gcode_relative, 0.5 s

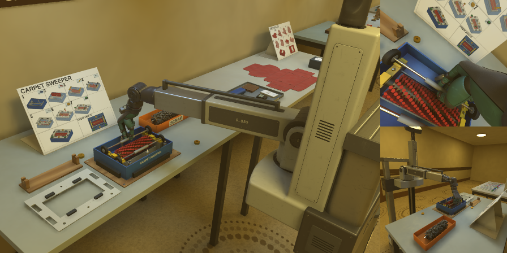R 749 133 78, -32 2 -95, 95 -4 -32, 7, tips 14 36 121, 23 57 122, 6 58 122, -8 28 65, -17 31 56. Base. Camera -285 1101 912, 52 -71 -48, -78 -62 8

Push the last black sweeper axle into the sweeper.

G91 G1 X0.5 Y-0.4 Z-4.2 A0.0 B0.0 C0.0 S0.0
